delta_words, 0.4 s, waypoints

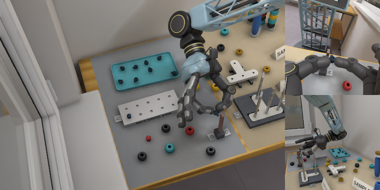R 141 835 590, 24 35 -90, -93 -19 -31, 7, tips 0 -17 159, 30 95 176, 0 14 161, -30 95 176. Base. Camera 1715, -6 78 62, 100 8 0

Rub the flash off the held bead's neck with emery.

R right 9 down 1 away 11 tipaway 1 cw 10 tipright 4 close 7t500510493i500501500m500484490r500500500 B500500500
